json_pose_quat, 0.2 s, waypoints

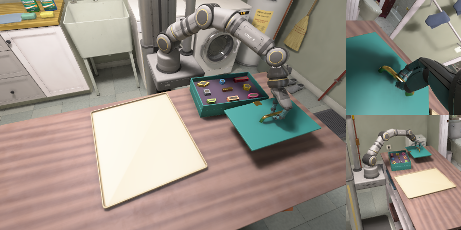R 614 264 979, 0 0 -100, 100 -2 0, 5, tips 12 29 104, 20 46 105, 5 47 105. Base. Camera 903 -253 1478, -61 21 -76, 30 95 2
{"arm": {"position": [0.614, 0.264, 0.979], "rotation": [0.001, -0.714, -0.701, 0.001], "gripper": 0.005, "thumb": [0.012, 0.029, 0.104], "index": [0.020, 0.046, 0.105], "middle": [0.005, 0.047, 0.105]}, "base": [0.000, 0.000, 0.000]}

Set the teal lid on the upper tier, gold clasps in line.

{"arm": {"position": [0.570, 0.257, 1.049], "rotation": [-0.006, -0.710, -0.704, 0.003], "gripper": 0.000, "thumb": [0.014, 0.044, 0.098], "index": [0.018, 0.037, 0.101], "middle": [0.004, 0.040, 0.102]}, "base": [-0.001, 0.000, 0.000]}
